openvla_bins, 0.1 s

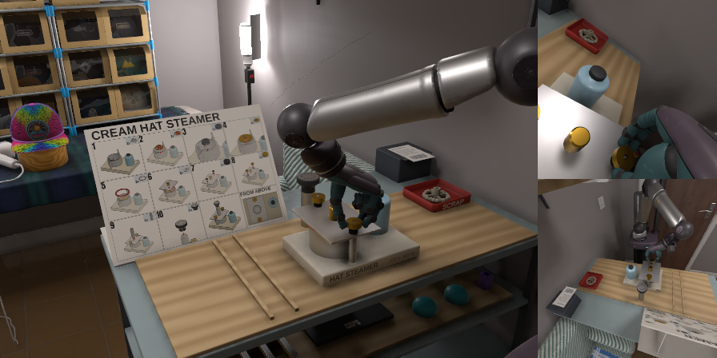R 162 80 949, 3 92 40, 96 -14 25, 26, tips 15 27 124, 24 67 125, 6 68 125, -10 43 56, -22 42 51. Base. Camera 586, -2 -92 -40

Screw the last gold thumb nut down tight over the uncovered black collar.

128 128 128 128 128 128 81 128 128 128 128 128 128 128 128 128 128 128 128 128 128 128 128 128 128
